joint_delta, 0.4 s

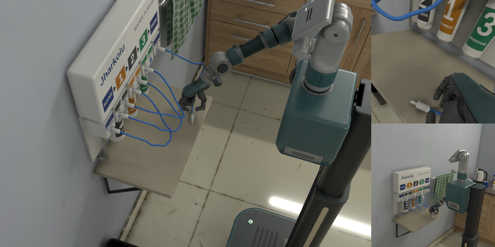R joints 25 66 -59 101 77 -26 8, 452 -205 25, -13 33 -93, 93 36 0, 11, tips 17 28 107, 17 66 108, 6 43 74, -10 40 66, -21 39 60. Torso joints 757. Camera 102 870 1436, 20 -57 -80, -94 -34 1

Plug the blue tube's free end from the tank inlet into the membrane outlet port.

R487467496437589520388489t501511495i502489495m500500498r500500498l500501498
